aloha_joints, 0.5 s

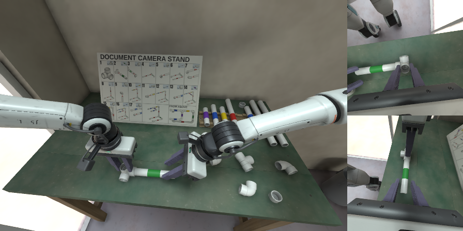R joints 92 45 -118 127 -115 34 18, 369 -31 61, 16 56 -81, 96 -28 -1, 40. L joints 106 28 -125 110 -86 60 -118, 411 124 48, 2 0 -100, 25 97 1, 32. Torso joints 383. Base. Head -10 44. Camera 151 -14 536, 71 -12 -69, -17 -98 0
[1.847, 0.490, -2.174, 1.919, -1.506, 1.048, -2.057, 0.25, 1.611, 0.788, -2.059, 2.214, -2.015, 0.586, 0.308, 0.31, 0.383, 0.000, 0.000, 0.000, -0.174, 0.767]

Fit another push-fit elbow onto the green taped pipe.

[1.847, 0.491, -2.174, 1.919, -1.506, 1.047, -2.058, 0.17, 1.791, 0.805, -2.119, 2.285, -1.761, 0.901, 0.319, 0.36, 0.384, 0.000, 0.000, 0.000, -0.174, 0.766]
